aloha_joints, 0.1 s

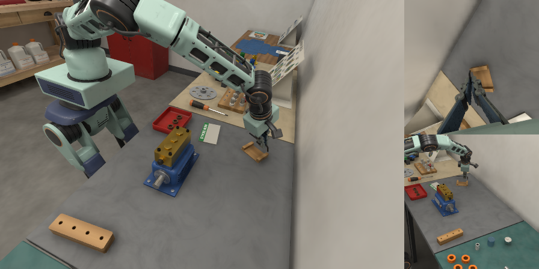R joints 29 66 48 75 -28 39 -137, 705 84 74, 25 39 -88, -46 -75 -47, 3. Torso joints 388. Base. Camera 651 -516 541, -22 73 -64, 92 37 10
[0.505, 1.145, 0.838, 1.307, -0.489, 0.685, -2.395, 0.02, 0.388, 0.000, 0.000, 0.000]

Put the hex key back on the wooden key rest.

[0.507, 1.160, 0.843, 1.298, -0.492, 0.685, -2.418, 0.00, 0.389, 0.000, 0.000, 0.000]
